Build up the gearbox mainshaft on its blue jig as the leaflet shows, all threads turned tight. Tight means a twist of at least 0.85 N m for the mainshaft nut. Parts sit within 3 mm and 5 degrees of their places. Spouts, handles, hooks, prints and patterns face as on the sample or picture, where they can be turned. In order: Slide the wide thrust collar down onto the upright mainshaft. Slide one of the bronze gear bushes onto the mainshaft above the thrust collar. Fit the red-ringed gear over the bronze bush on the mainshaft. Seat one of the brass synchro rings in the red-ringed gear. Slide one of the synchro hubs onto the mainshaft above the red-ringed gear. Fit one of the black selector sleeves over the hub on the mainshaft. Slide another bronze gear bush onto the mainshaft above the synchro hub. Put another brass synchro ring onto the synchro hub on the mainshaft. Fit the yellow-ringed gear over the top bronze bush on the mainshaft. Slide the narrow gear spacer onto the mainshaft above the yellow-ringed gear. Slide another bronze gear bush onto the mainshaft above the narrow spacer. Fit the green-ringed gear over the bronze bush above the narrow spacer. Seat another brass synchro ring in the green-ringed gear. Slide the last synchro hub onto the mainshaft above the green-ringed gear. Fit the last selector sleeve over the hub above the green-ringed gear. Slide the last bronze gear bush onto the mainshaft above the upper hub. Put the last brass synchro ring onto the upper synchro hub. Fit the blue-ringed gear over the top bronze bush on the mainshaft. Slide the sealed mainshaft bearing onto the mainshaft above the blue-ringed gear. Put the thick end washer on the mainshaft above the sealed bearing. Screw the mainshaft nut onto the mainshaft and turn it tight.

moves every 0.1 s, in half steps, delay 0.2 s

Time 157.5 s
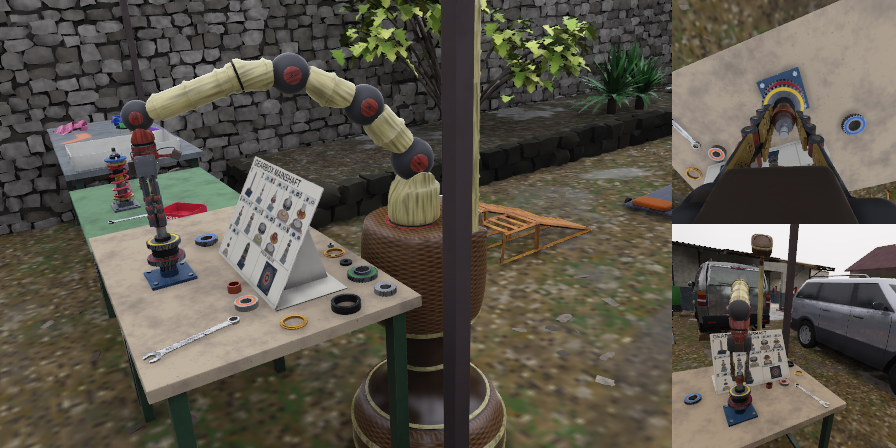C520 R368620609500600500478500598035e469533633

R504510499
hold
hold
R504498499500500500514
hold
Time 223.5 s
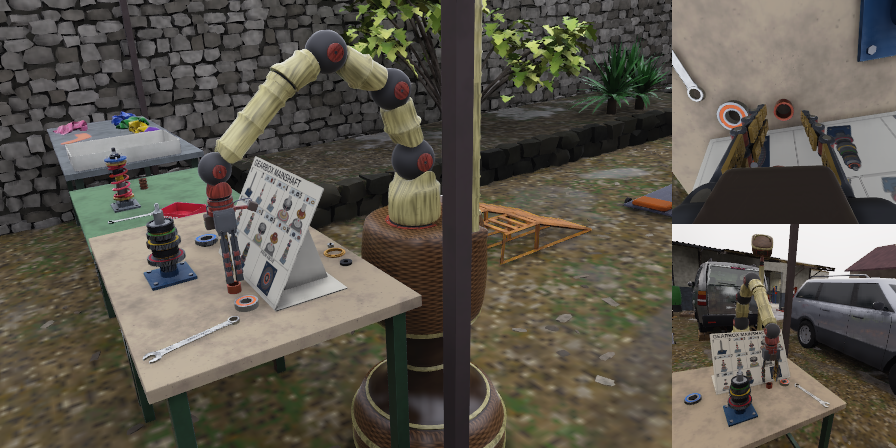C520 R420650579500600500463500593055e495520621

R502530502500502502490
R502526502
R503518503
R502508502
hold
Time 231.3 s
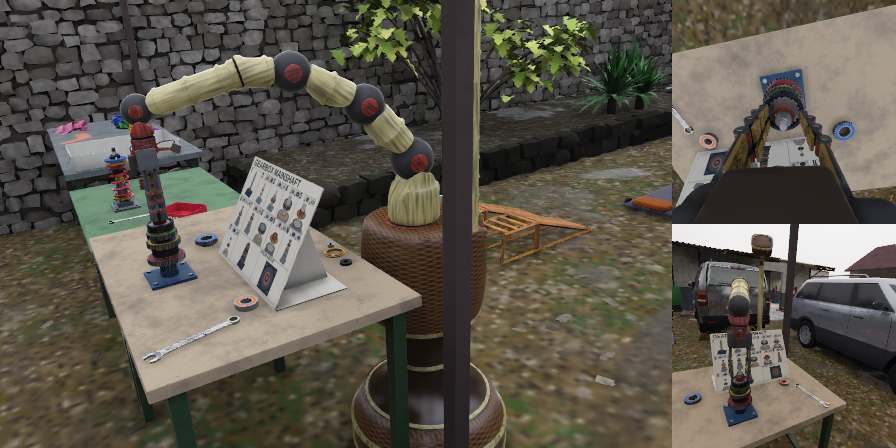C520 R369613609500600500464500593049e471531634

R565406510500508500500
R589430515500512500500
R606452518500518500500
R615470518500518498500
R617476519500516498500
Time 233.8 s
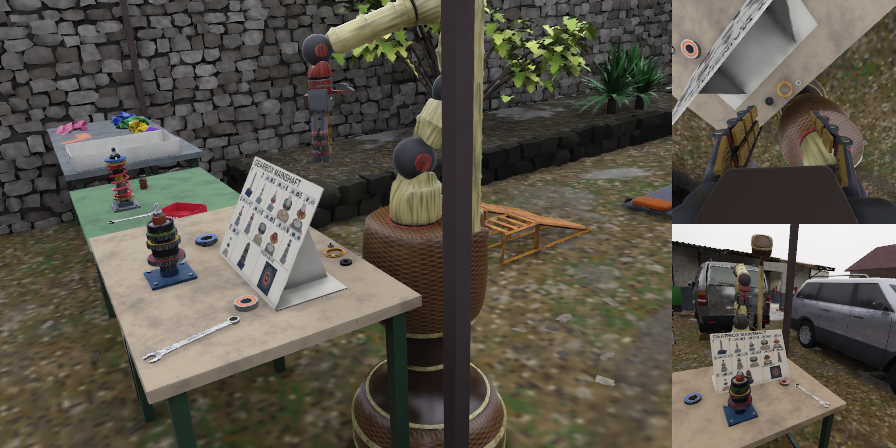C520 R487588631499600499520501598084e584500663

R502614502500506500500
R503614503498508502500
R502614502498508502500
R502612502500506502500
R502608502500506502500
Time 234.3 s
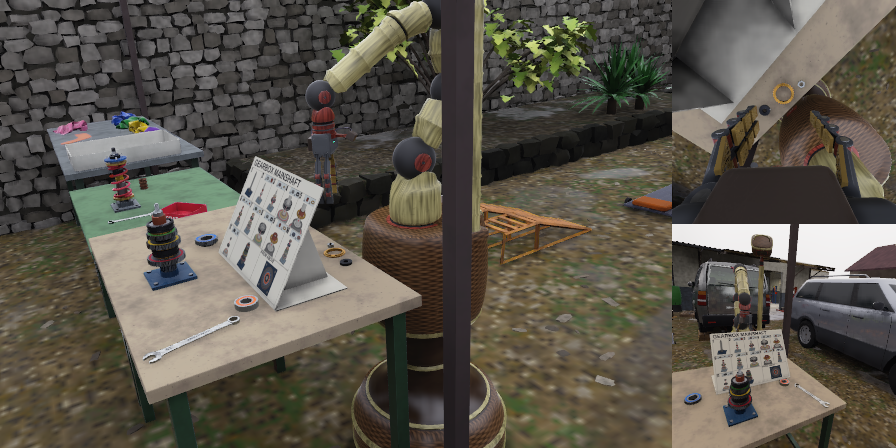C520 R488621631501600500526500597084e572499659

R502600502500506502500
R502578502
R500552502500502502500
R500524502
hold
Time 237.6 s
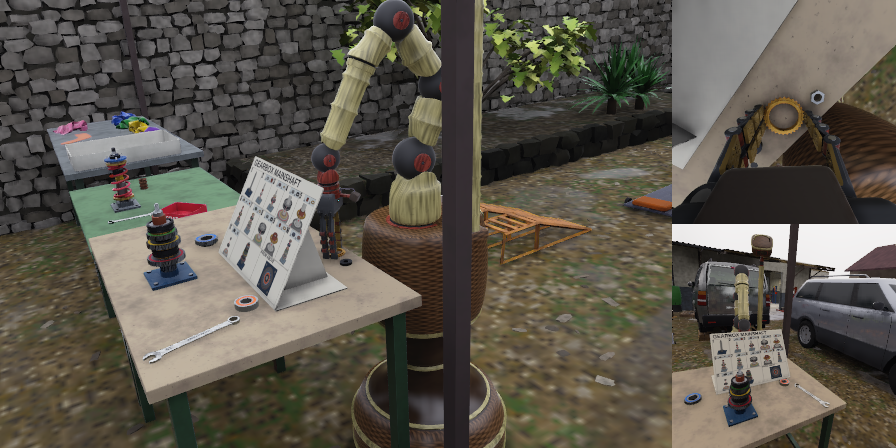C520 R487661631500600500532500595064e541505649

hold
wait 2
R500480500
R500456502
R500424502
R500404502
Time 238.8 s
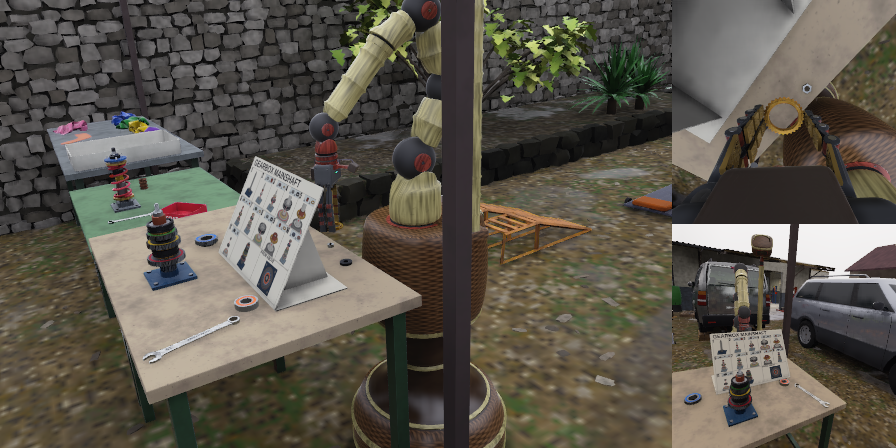C520 R487637631500600499532501595063e562500656

R500382502
R500382502
R496380501
R486382499
R470388496
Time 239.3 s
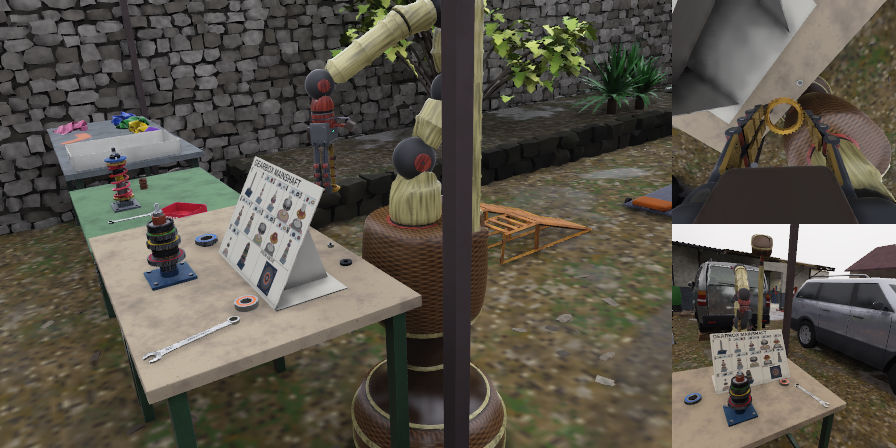C520 R487607631500600499532501595063e579499661

R440410491
R413434488
R393466485
R383484483
R383496481
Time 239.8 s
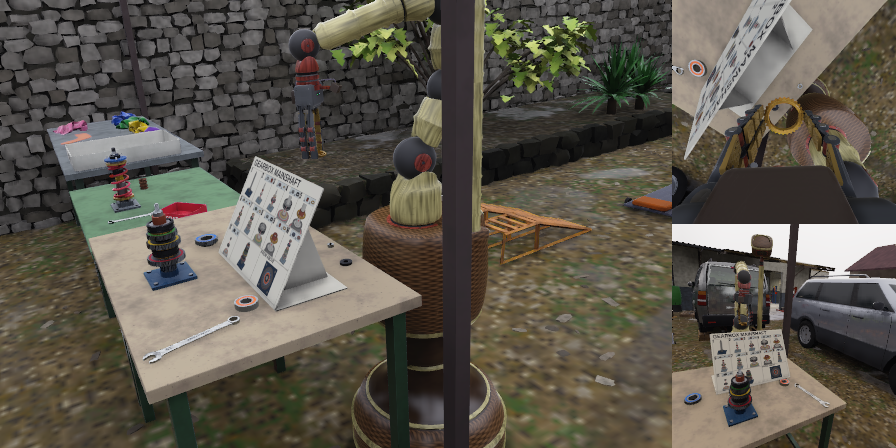C520 R477583629501600500531500595063e574496659

R385498482
R387498482
R385498484
R385500484
R385500484
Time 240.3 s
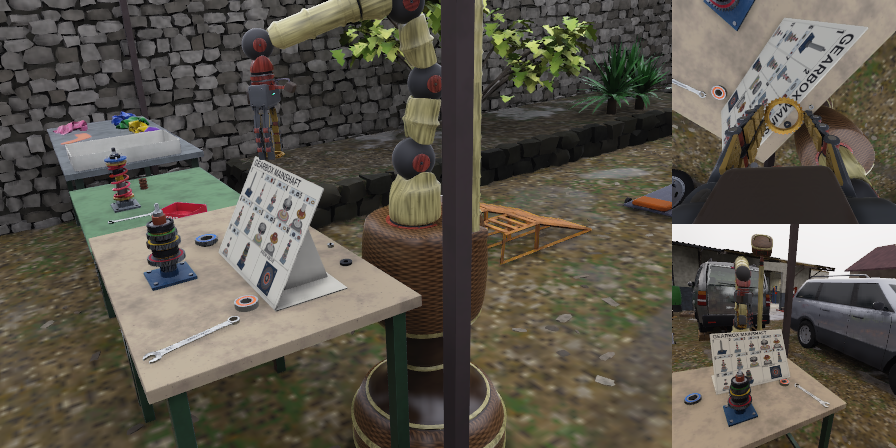C520 R448581624502600500532500595063e546494651

R385500482
R383498481
R383500481
R383500481
R386498480
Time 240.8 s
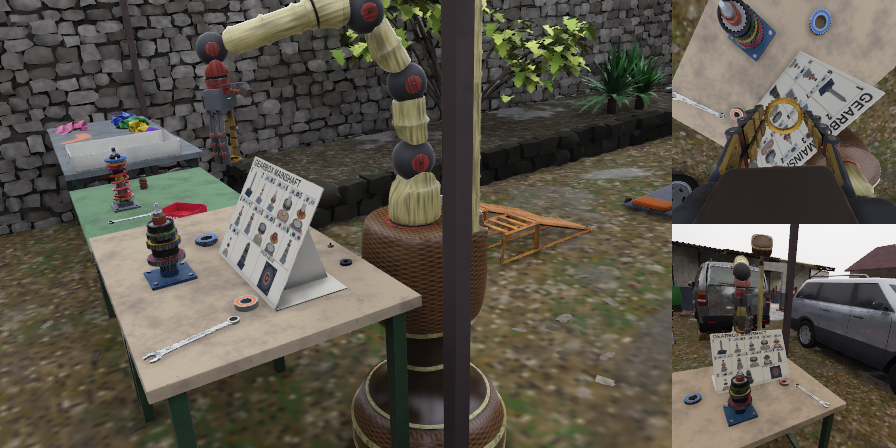C520 R419581618502600500532500595063e519499644

R386498480
R385500482
R387506482
R394526482
R405548484
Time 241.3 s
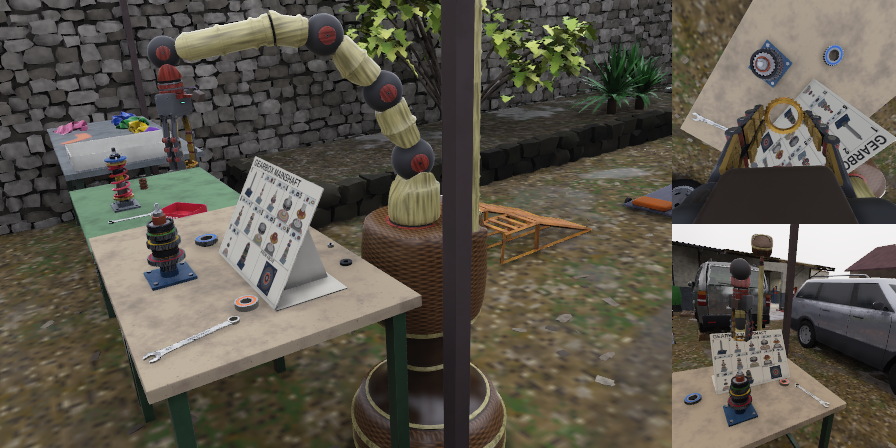C520 R390581613501600500532500595063e491512638

R433574490
R462584494
R488574498
R500550498
R504524499
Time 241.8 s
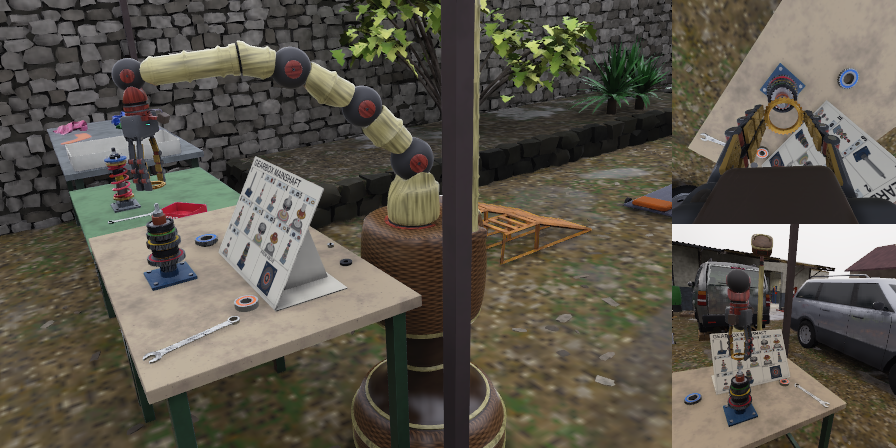C520 R369595609502600500532500595063e471529634

R502508498
hold
R502498500
hold
hold
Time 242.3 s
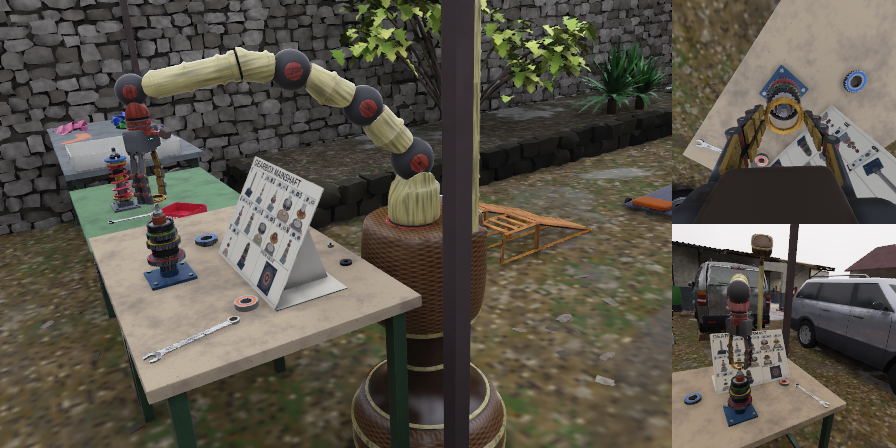C520 R368602609501600500532500595063e470530634

hold
R506494499
hold
hold
hold
hold
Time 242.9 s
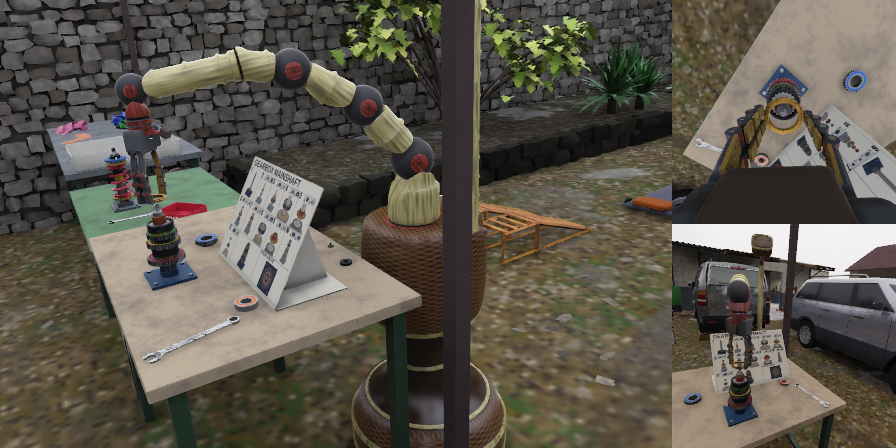C520 R368602609500600500532500595063e471530634

R504514499
R504532499
R504552499
R502556498
R504550501
R504536501500500502500
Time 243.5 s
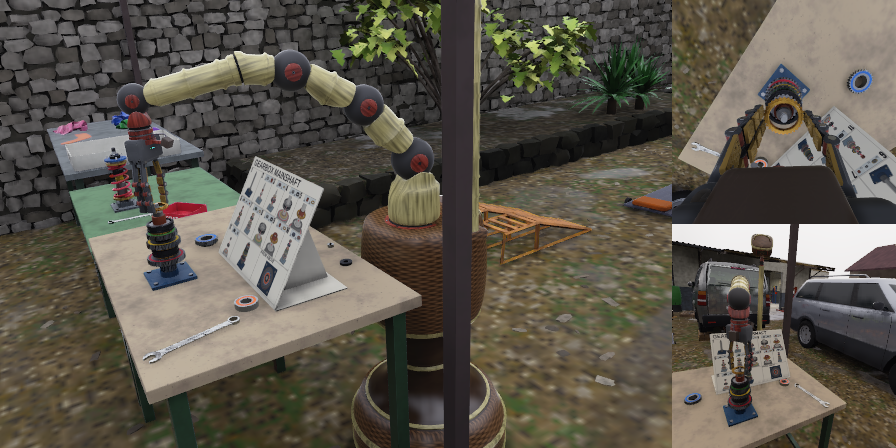C520 R368610609501600500532500595063e470531633

R504522501
R506516499
R504508499
hold
hold
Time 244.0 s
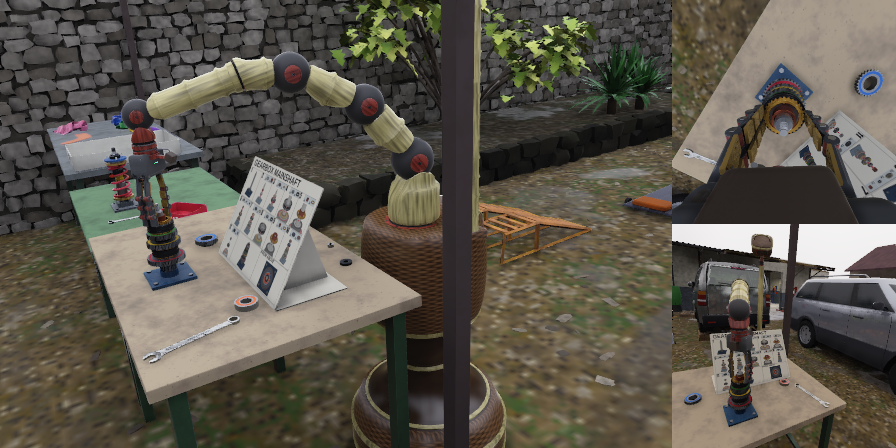C520 R369618609500600500532500595063e470532633

R502500500500500500514
hold
hold
hold
hold
hold
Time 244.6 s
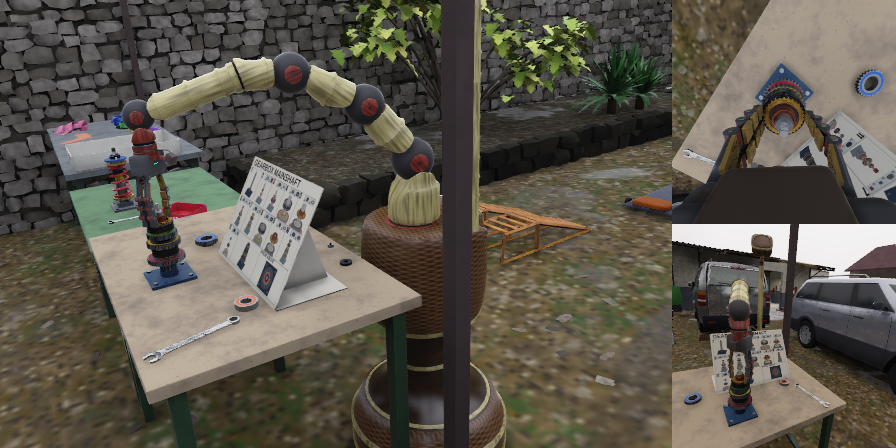C520 R369619609500600499532501595070e470532633

R504494501
hold
hold
hold
R502478500
R502456500
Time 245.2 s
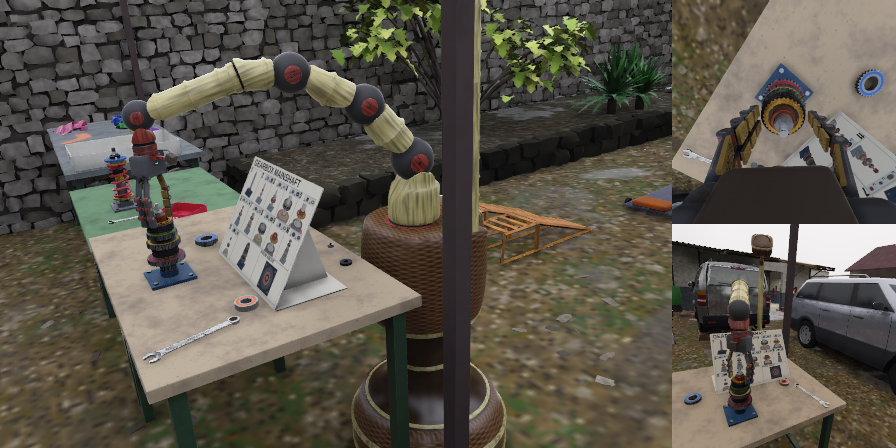C520 R369619609500600499532501595078e470532633

R503426505500498500500
R505410513500496500514
R512414541500494500500
R520440570500492500500
R525480593500490500500
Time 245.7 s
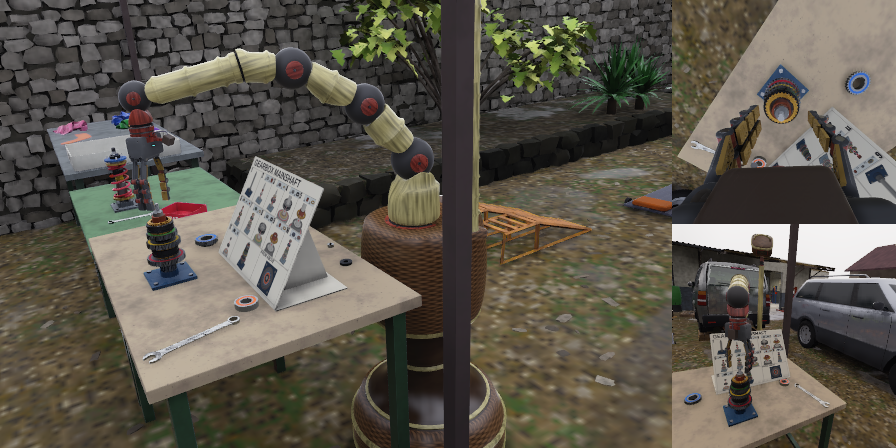C520 R369604611500600499530501595078e471529634

R526514601500490500500
R527536604500492498500
R526540601502492498500
R526540600502492500500
R528540600502492500500
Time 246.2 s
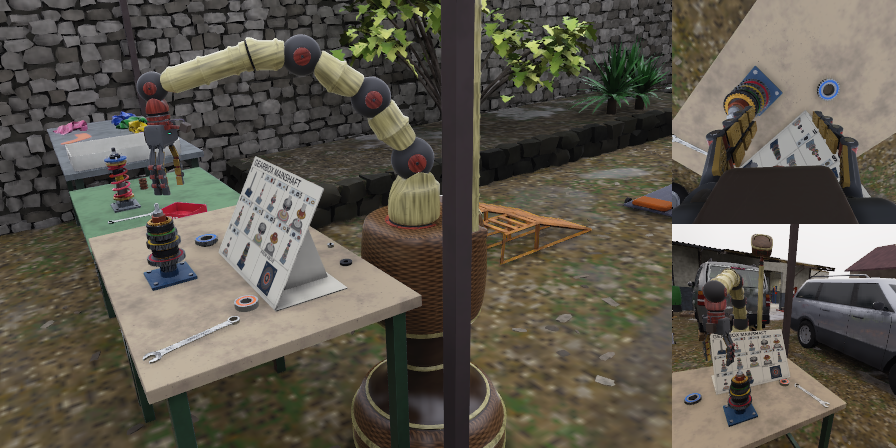C520 R374604635500600499522501597092e477522645

R528542598500492500500
R527548596500492500500
R523564583500492500500
R520578568502492500500
R515594544502494500500
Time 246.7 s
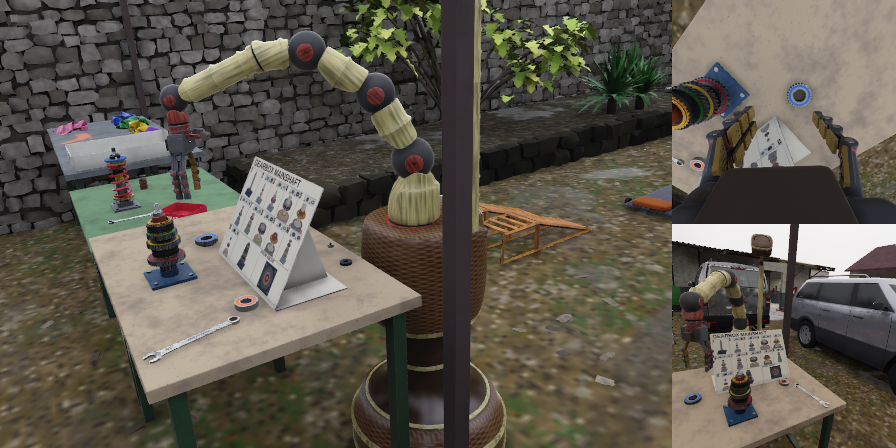C520 R380617660500600499515501599092e481520655

R509602524502496500500
R506602509502496500500
R503594503
R504572499
R504546499500498502500
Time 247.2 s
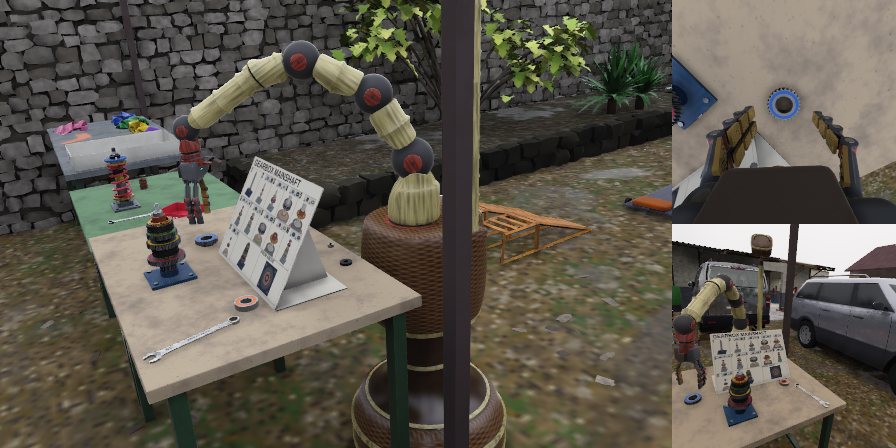C520 R381639669501600499511500599092e476526660

R504520499
hold
hold
hold
hold
hold
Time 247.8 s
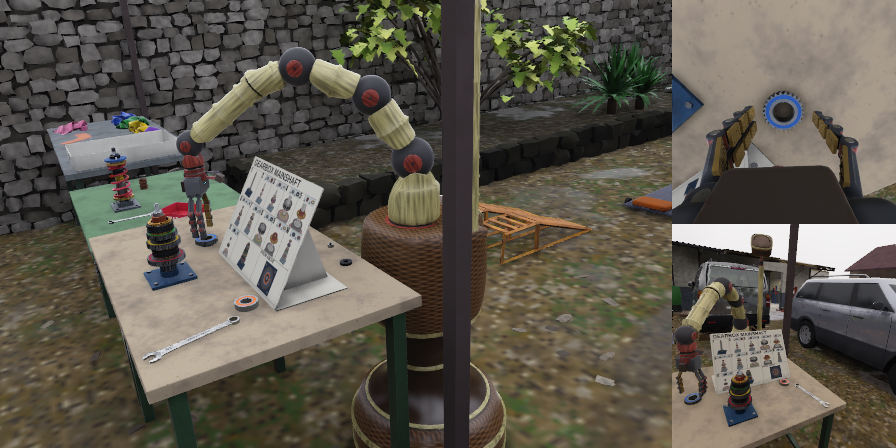C520 R382651669500600499509501600092e473531661

R502496498
R500496498
hold
hold
R502496498
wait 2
R504506499
R504518499
R504528499
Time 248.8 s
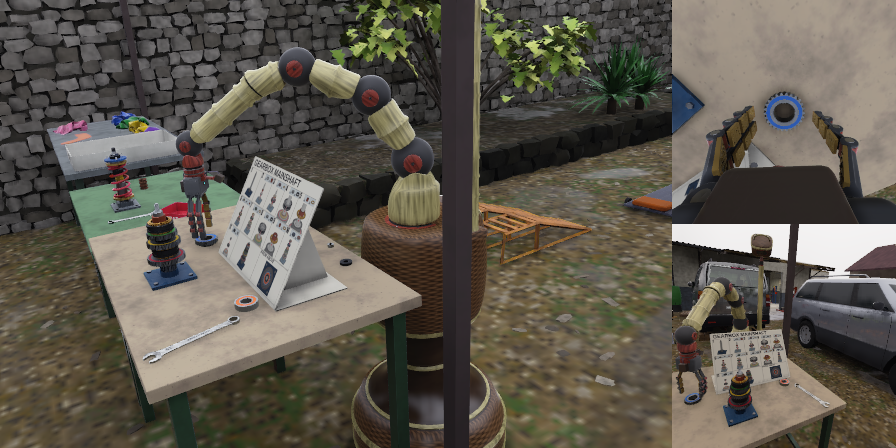C520 R381651669500600499509501600092e473531660

R504526499500500500490
R504522499
R504516501
R502508500
hold
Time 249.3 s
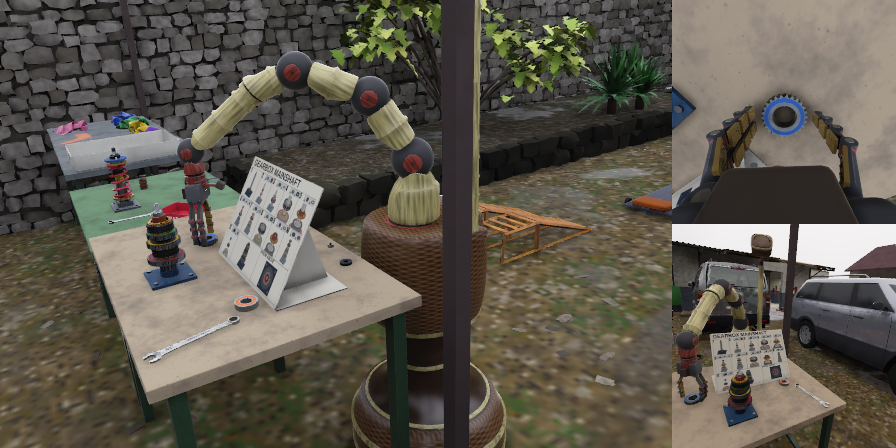C520 R382658669500600499509501600091e471533661

R502496498
R504496499500500500460
R504496499500500500460
R502496498500500500460
R502496498500500500460
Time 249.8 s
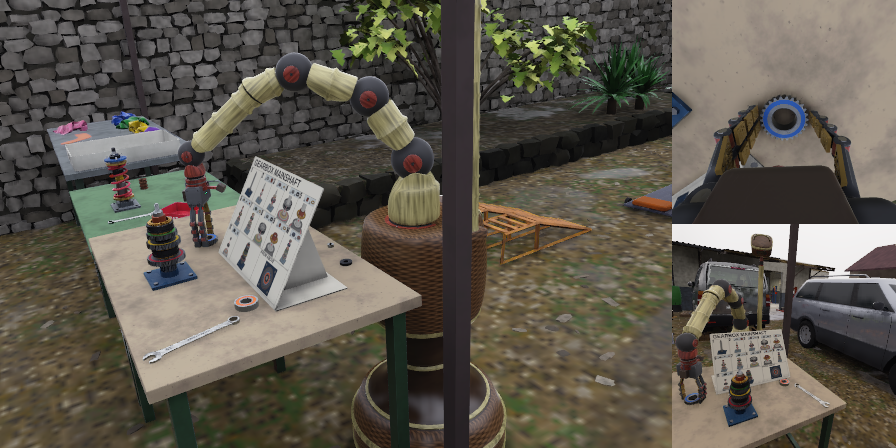C520 R382659669500600499509501600078e470534661

R502496500500500500490
R502496500500500500490
R502496500502500500490
hold
hold
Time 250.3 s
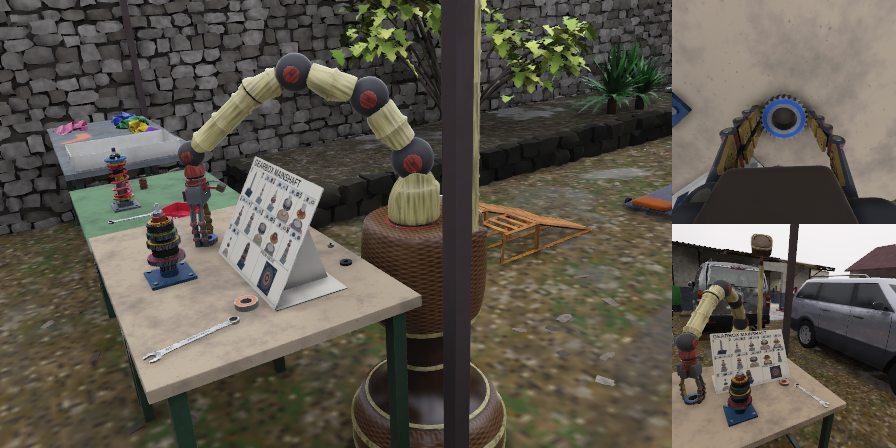C520 R382659669501600499509501600072e470534661

hold
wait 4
R502478498
R502456498
R500422498500500502500
R502400500
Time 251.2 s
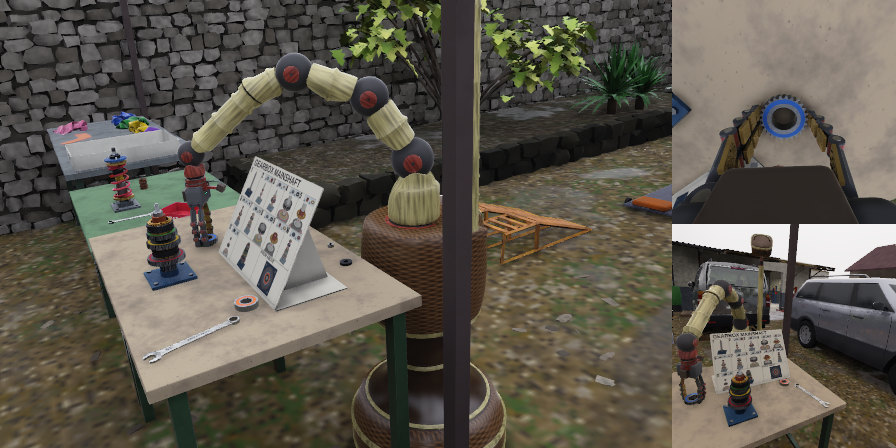C520 R382659669501600500509500600072e471534661

R502384500
R502382500
R500382498
R497382493
R495386476
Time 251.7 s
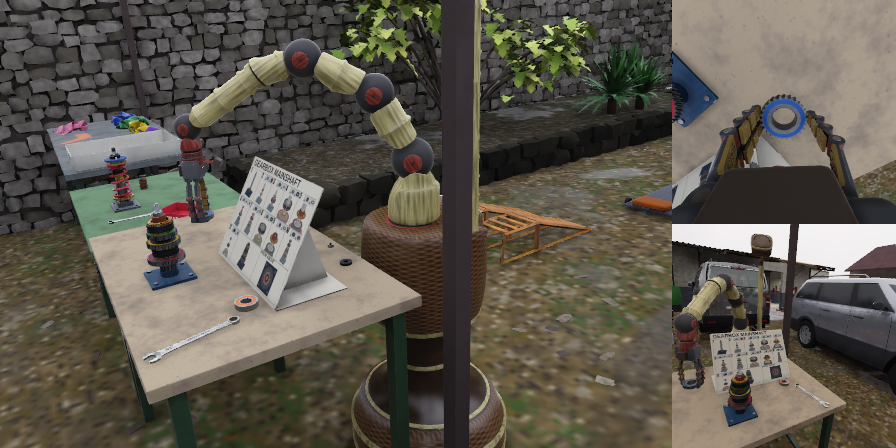C520 R382635669500600500509500600072e478524660

R491396457
R486414432
R480434412
R478456399
R477468395
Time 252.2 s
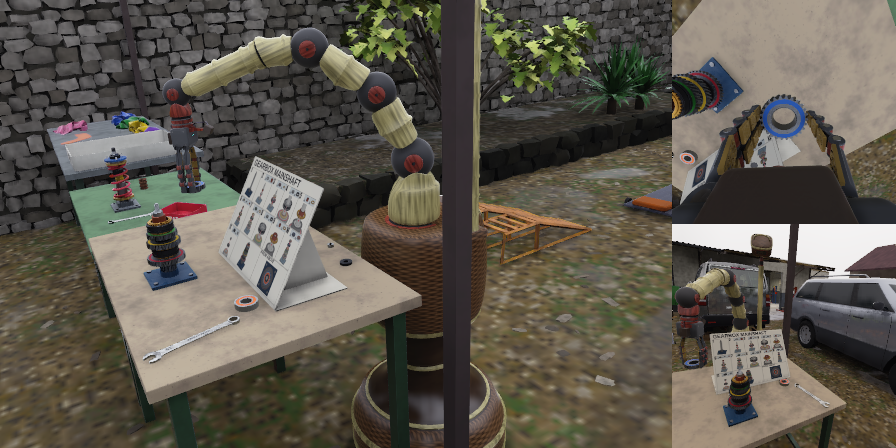C520 R380610661500600500509500600072e483518656

R478472393
R478472391
R478470391
R478472393
R479474397
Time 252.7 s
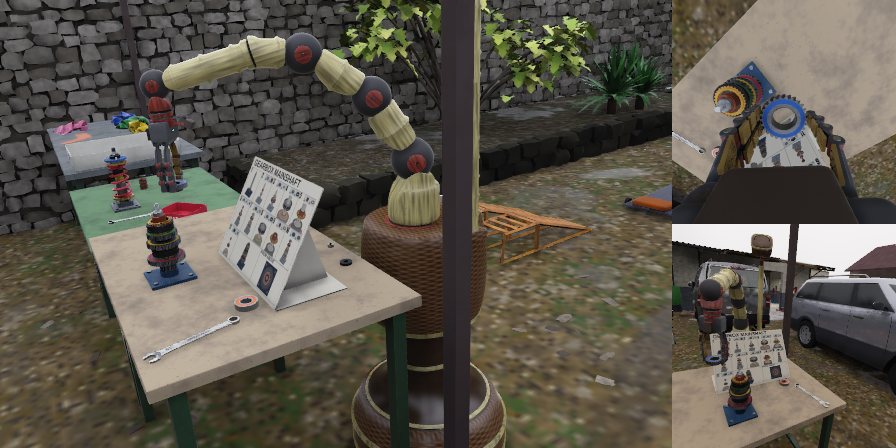C520 R374602634500600500510500600072e478521645

R481480408
R489496436
R495512466
R502512488
hold
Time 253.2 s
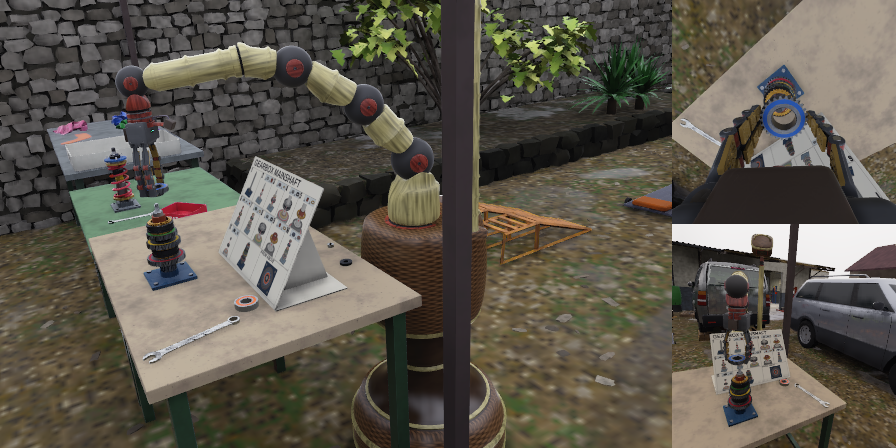C520 R369598610500600500509500600072e471529634

R504494501
hold
hold
R502496500
hold
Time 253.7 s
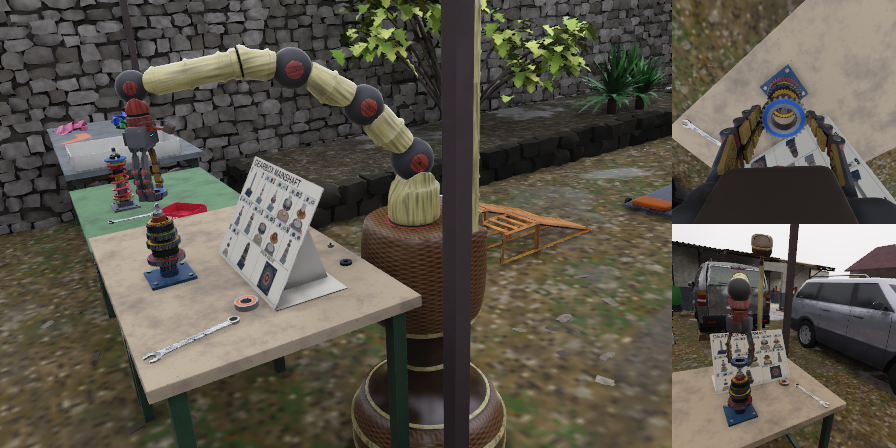C520 R369600609500600499509501600072e471529634

R503496503
hold
hold
hold
R504510499
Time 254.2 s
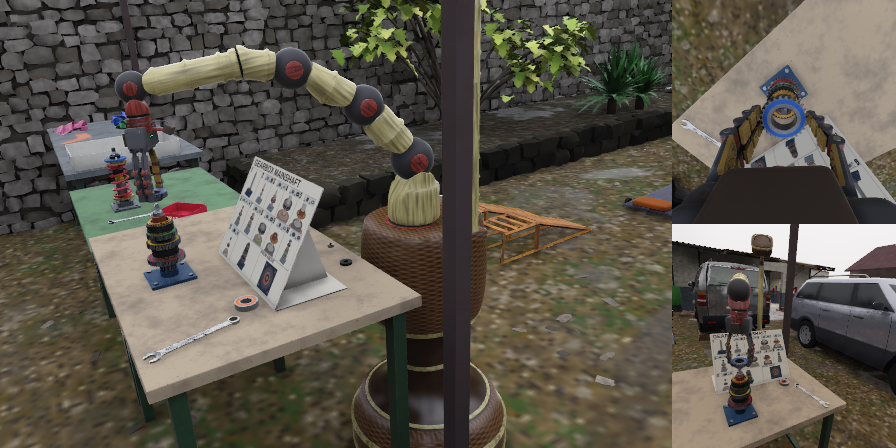C520 R368600609500600500509500600072e471529634

R504528499
R506546499
R504548499
R504538499
R504524499
R504508501
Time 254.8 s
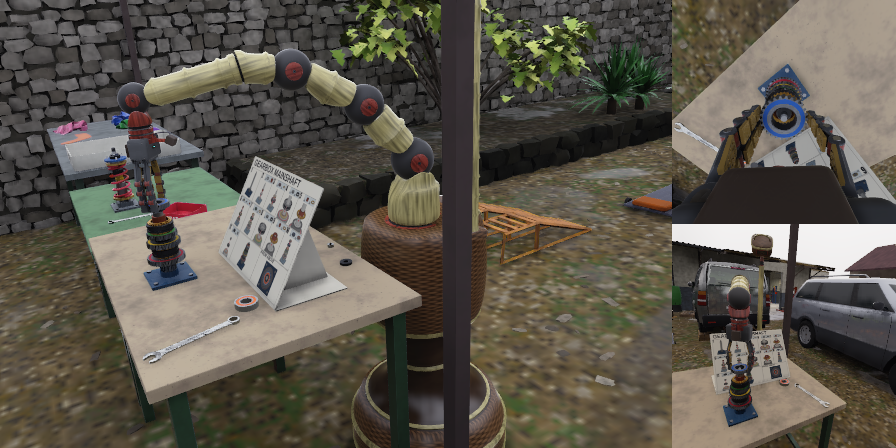C520 R369609609500600500509500600072e471530633

hold
hold
hold
hold
hold
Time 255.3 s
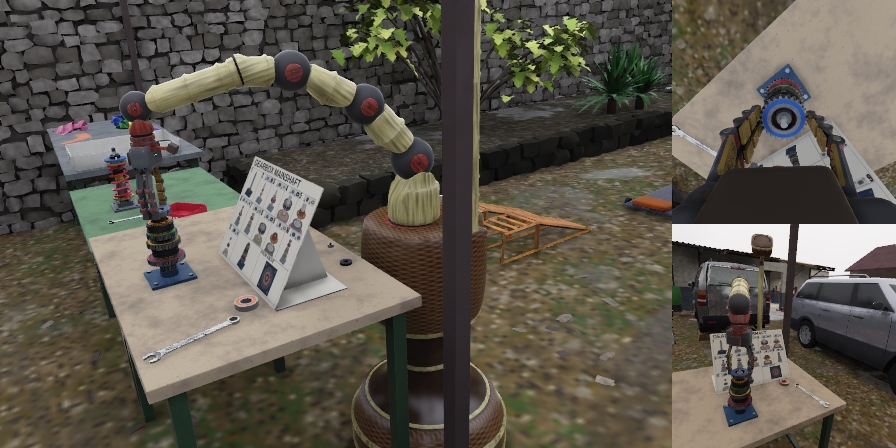C520 R369613609500600500509500600072e471531633

R504504499
R504512499
R504518499
R502514500
R502508500
hold
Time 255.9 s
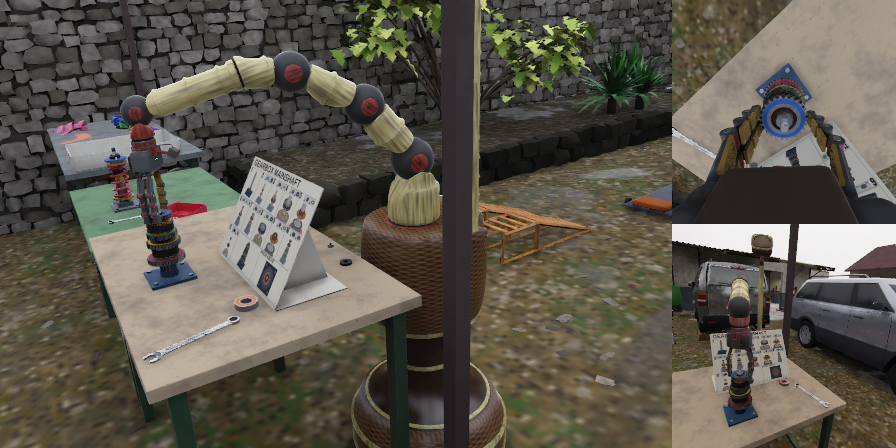C520 R369616609500600500509500600072e470531633

hold
R504498501500500500513
hold
hold
hold
hold
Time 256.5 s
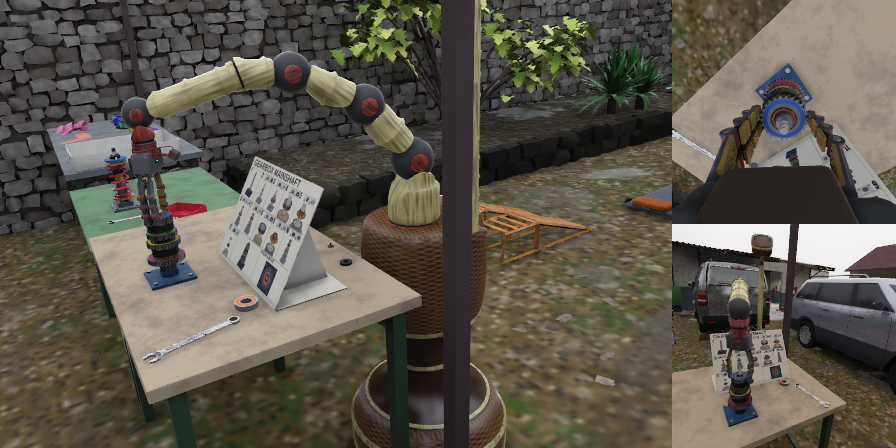C520 R369617609500600499509501600072e470532633

hold
hold
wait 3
R504480499
R507462495500498500500
R520442484500496500500
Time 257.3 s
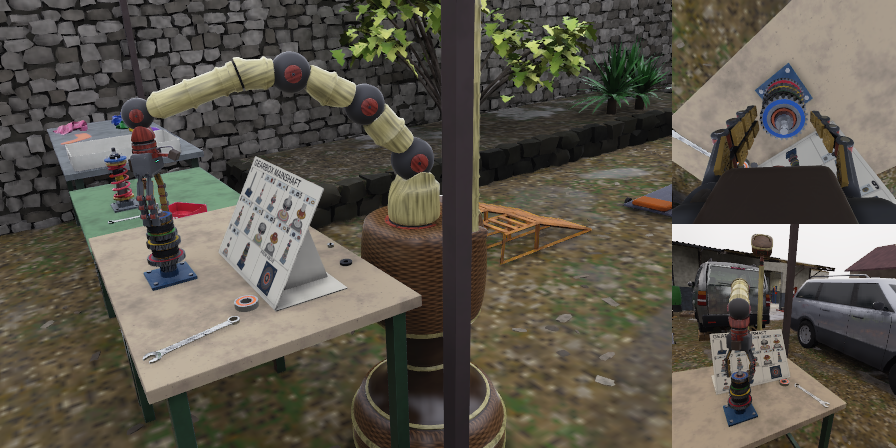C520 R369617609500600499509501600085e470532633

R539442469500494500494
R561470452502490500500
R574508440502484500500
R579536435500484500500
R579542435498486500500
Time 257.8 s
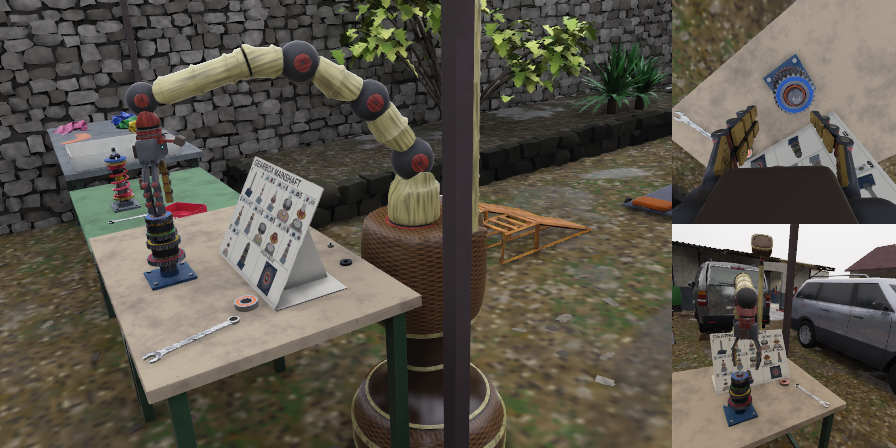C520 R377608602500600500504500600083e477525632

R579542437498488500500
R578542439500488498500
R578542439500490498500
R578544439498490500500
R576542438498488500500
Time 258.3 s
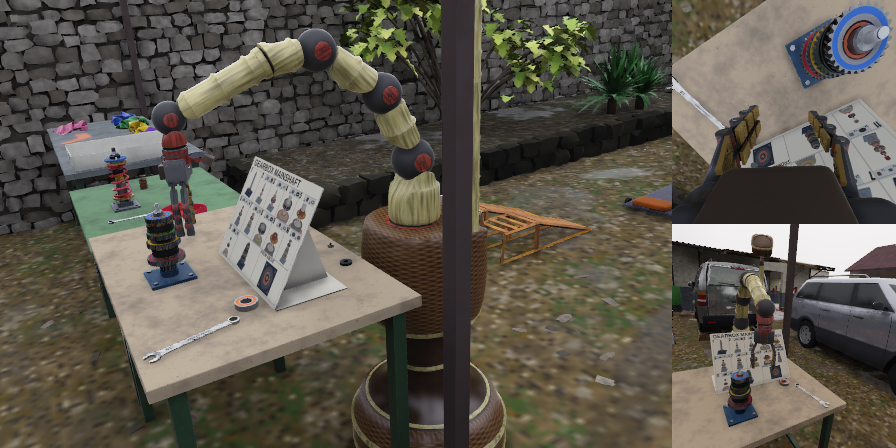C520 R397619586500600501492499600079e488519626

R576540438498488500500
R576542438500488500500
R578542441500488500500
R578544441498488498500
R573546444498488498500
